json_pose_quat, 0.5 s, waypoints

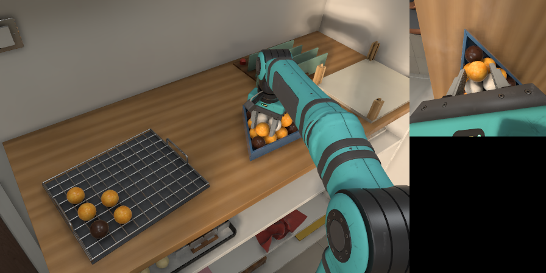R 552 -235 72, 0 -1 -100, 90 44 0, 53. Camera -27 336 781, 62 -38 -69, -51 -86 2
{"arm": {"position": [0.552, -0.235, 0.072], "rotation": [0.002, 0.531, 0.848, -0.002], "gripper": 0.053}}

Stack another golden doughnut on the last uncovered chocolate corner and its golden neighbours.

{"arm": {"position": [0.547, -0.189, 0.112], "rotation": [0.002, 0.511, 0.859, 0.001]}}
